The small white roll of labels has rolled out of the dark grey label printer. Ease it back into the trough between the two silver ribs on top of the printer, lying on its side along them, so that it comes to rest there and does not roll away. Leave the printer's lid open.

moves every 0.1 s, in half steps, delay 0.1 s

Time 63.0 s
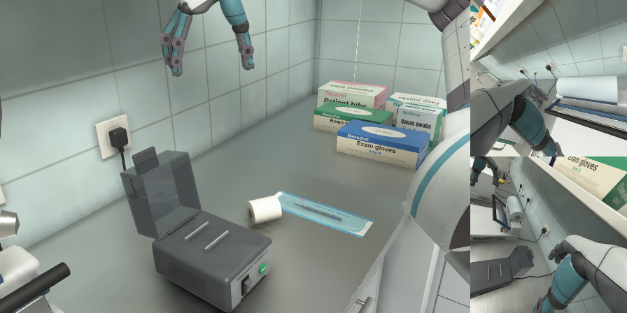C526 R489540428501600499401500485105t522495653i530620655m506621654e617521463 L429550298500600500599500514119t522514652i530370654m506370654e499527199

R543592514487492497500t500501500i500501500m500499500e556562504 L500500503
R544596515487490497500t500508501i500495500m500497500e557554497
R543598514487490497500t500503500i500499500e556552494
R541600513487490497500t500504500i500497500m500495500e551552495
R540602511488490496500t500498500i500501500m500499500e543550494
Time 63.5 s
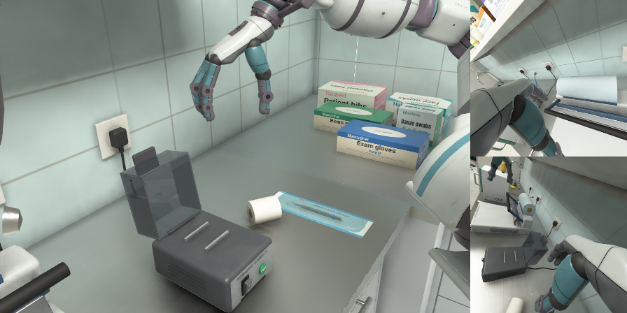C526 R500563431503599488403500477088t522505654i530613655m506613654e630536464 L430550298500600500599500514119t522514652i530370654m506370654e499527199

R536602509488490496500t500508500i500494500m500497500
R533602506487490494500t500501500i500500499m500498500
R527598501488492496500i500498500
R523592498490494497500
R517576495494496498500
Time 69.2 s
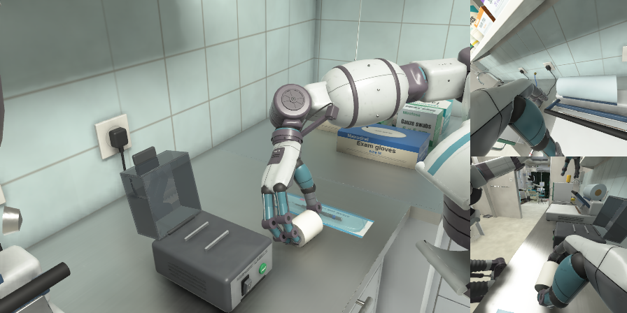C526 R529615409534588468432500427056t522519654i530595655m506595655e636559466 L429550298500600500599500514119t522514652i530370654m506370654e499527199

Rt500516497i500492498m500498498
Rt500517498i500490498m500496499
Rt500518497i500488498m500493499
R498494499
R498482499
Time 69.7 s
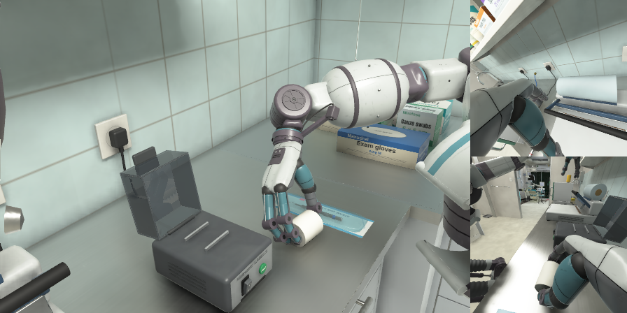C526 R529615409534588468432500427055t522520653i530595654m506595654e636559466 L430550298500600500599500514119t522514652i530370654m506370654e499527199

R494462498502500501500
R488438493502500504500
R476422486507498508500
R459414477511496512500e455504520
R441418468514494514500
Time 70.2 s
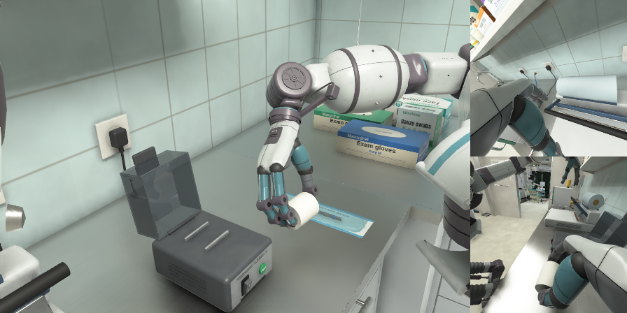C526 R525602407531591471432500426055t521520653i530595654m506595654e635558467 L430550298500600500599500514119t522514652i530370654m506370654e499527199

R426428461513494516500
R419440457513494516500
R413452455515494517500
R410464453513494519500e375510530
R405474452513494519500e369514525
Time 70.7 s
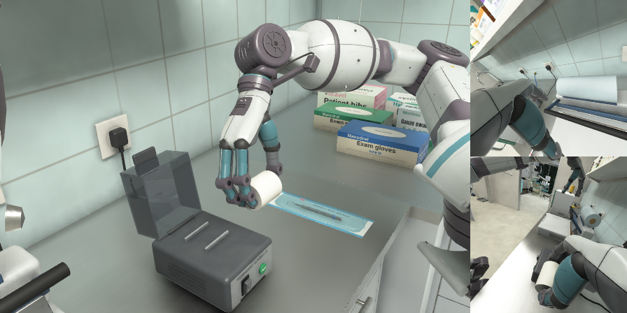C526 R506586397519597485436501423055t521520653i530595654m506595654e612558475 L430550298500600500599500514119t522514652i530370654m506370654e499527200

R407488453512494517500e372516518
R413504455510496513500t502518498e383518511
R434518464507498511500
R459526477
R485524490
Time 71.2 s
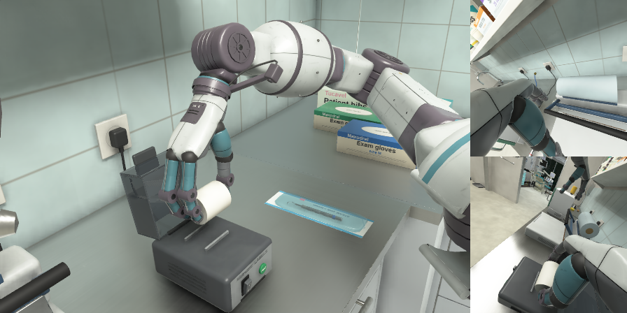C526 R485586387509599494439501420055t522520653i530595654m506595654e581562479 L429550298500600500599500514119t522514652i530370654m506370654e499528200

R497514497
hold
hold
hold
R502514501500498500500
R503526503
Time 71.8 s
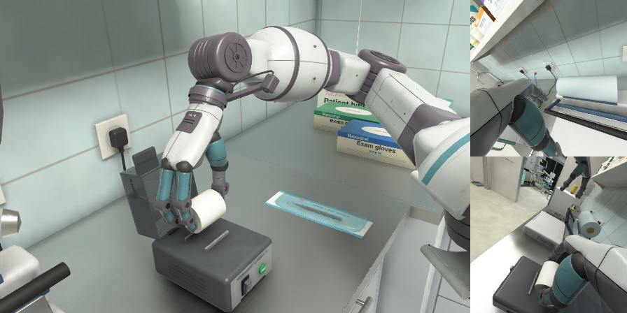C526 R483589386508600494439500421055t522520653i530595654m506595654e579562479 L429550298500600500599500514119t522514652i530370654m506370654e499528199

R503528503
R502522501
R503518500
R503516500t501513498i500491499m500495499
Rt500505500i500497500m500498500
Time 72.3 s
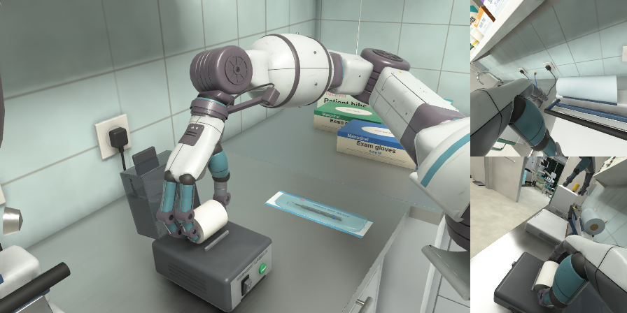C526 R484594387508600494440500420055t522520653i530595654m506595654e582561479 L429550298500600500599500514119t522514652i530370654m506370654e499528199

R500504500t500499500i500501500m500501500
hold
Ri500501500m500501500
Rt500499500i500501500m500501500
Rt500497500i500503500m500503500
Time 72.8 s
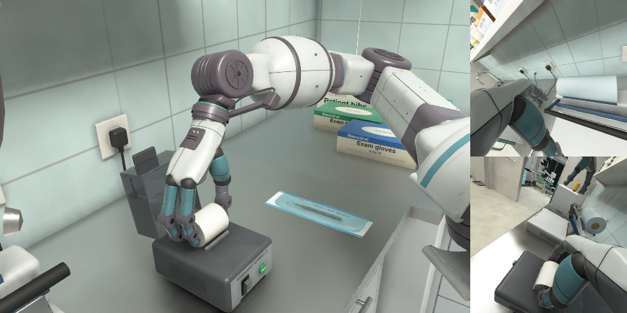C526 R484596387508600494440500420058t522518653i530597655m506596655e582561479 L429550298500600500599500514119t522514652i530370654m506370654e499528199

Rt500494500i500507500m500507500
Rt500492500i500509500m500509500
Rt499495500i500506500
hold
hold
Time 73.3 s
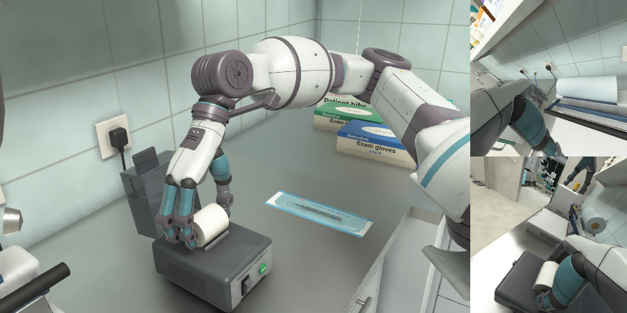C526 R484596387508600494440500420075t522510653i530605655m506605655e582561479 L429550298500600500599500514119t522514652i530370654m506370654e499528199

Rt500498500i500502500m500502500
R500498500t500495500i500506500m500505500
R500490500t500491500i500509500m500508500
R500478500t500490500i500510500m500510500
R500462500
R501444498t500496500
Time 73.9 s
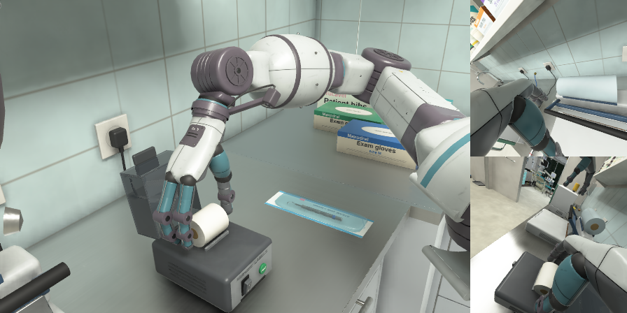C526 R484594387508600494440500420093t521502653i530615655m506614655e582561479 L429550298500600500599500514119t522514652i530370654m506370654e499528199

R507426495
R513414490
R524416480
R532428477
R530450475
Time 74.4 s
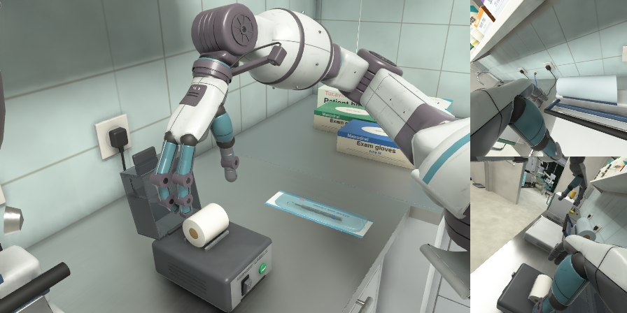C526 R487576385507600494440500420100t521497653i530618655m506618655e576562479 L429550298500600500599500514119t522514652i530370654m506370654e499528200

R525470482
R513488490
hold
hold
hold
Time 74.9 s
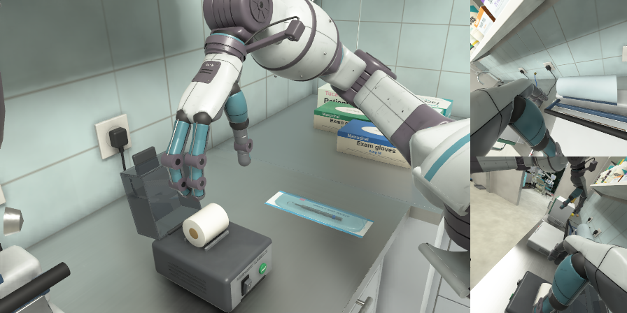C526 R492568381507600494440500420100t521497653i530618655m506618655e573563479 L430550298500600500599500514119t522514652i530370654m506370654e499528199

hold
hold
hold
hold
hold
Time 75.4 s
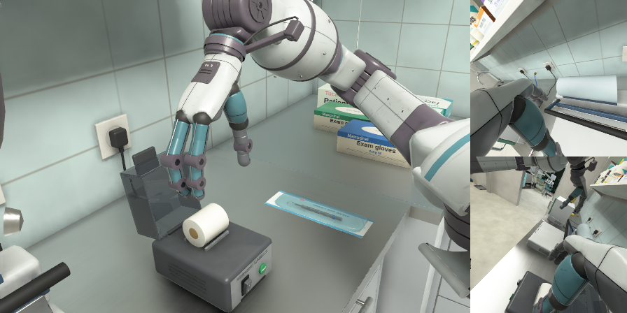C526 R492568381508600494440500420100t521497653i530618655m506618655e573563479 L429550298500600500599500514119t522514652i530370654m506370654e499528199

hold
hold
hold
hold
hold
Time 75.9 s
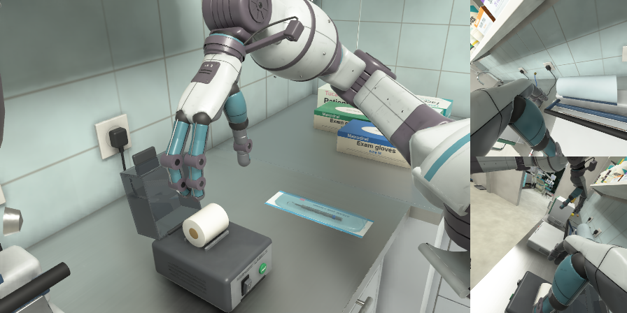C526 R492568381508600494440500420100t521497653i530618655m506618655e573563479 L429550298500600500599500514119t522514652i530370654m506370654e499528199

done
